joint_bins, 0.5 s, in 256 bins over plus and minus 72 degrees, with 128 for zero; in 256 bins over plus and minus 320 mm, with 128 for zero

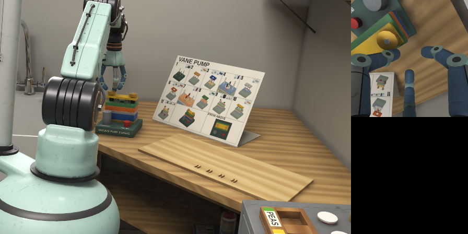R joints -39 44 59 -5 71 -16, 487 399 152, 0 0 -100, 56 83 0, 41, tips 0 -25 145, 26 15 147, -26 15 146. Torso joints 275. Base. Camera -626 -762 558, 76 57 -31, 62 -78 7

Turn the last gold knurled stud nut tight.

125 120 144 127 120 132 79 128 128 128 128 128 128 128 128 128 128 128 128 128
